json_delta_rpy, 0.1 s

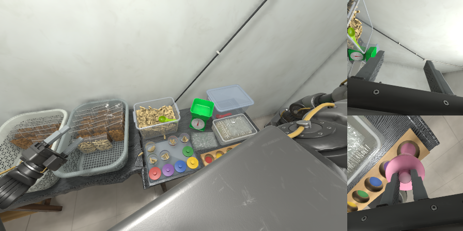R 155 -735 133, 0 0 -100, -70 -71 -1, 22. L 512 165 411, 50 -86 0, 0 0 100, 75. Base. Head -30 52. Camera 115 -39 839, 53 -31 -79, -50 -87 0

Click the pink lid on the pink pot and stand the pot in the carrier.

{"right": {"position": {"x": -0.5, "y": -2.1, "z": 0.0}, "grip": 0.00}}
